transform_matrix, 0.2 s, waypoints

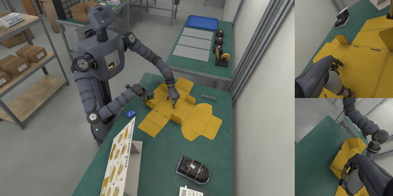R 423 15 868, 17 1 -99, -2 100 0, 0, tips 18 36 106, 19 51 108, 6 44 68, -10 40 60, -21 40 54. L 553 152 816, 1 0 -100, -87 49 -1, 61, tips 14 6 125, 14 -95 126, 6 -44 69, -10 -40 61, -21 -39 55. Base. Camera 911 -683 1797, -40 56 -72, 80 60 2
right matrix: -0.986 -0.023 0.166 0.423 -0.022 1.000 0.005 0.015 -0.166 0.001 -0.986 0.868; gripper: 0.000; thumb: 0.018 0.036 0.106; index: 0.019 0.051 0.108; middle: 0.006 0.044 0.068; ring: -0.010 0.040 0.060; little: -0.021 0.040 0.054
left matrix: -0.485 -0.874 0.014 0.553 -0.874 0.485 -0.004 0.152 -0.003 -0.014 -1.000 0.816; gripper: 0.061; thumb: 0.014 0.006 0.125; index: 0.014 -0.095 0.126; middle: 0.006 -0.044 0.069; ring: -0.010 -0.040 0.061; little: -0.021 -0.039 0.055
base: 0.000 0.000 0.000

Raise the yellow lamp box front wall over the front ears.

right matrix: -0.992 -0.023 0.122 0.453 -0.023 1.000 0.002 0.016 -0.122 -0.001 -0.992 0.877; thumb: 0.019 0.045 0.102; index: 0.021 0.043 0.103; middle: 0.006 0.044 0.066; ring: -0.010 0.041 0.057; little: -0.021 0.041 0.053
left matrix: -0.485 -0.874 0.012 0.552 -0.874 0.485 -0.005 0.154 -0.001 -0.013 -1.000 0.798; gripper: 0.045; thumb: 0.015 -0.010 0.127; index: 0.015 -0.082 0.127; middle: 0.006 -0.044 0.066; ring: -0.010 -0.040 0.058; little: -0.021 -0.039 0.053
